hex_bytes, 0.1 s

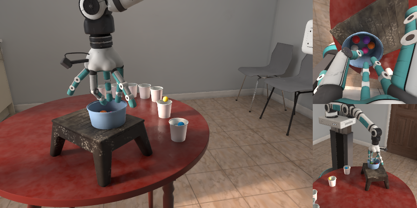R -144 226 661, 3 100 5, 47 -6 88, 32, tips 0 -20 147, 112 -36 129, 14 21 155, -13 24 156, -111 -36 130. Camera 427, 0 35 94, 100 1 0

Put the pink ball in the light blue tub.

8018106F4800800800CBC800800800800800800800800800800800800800800800
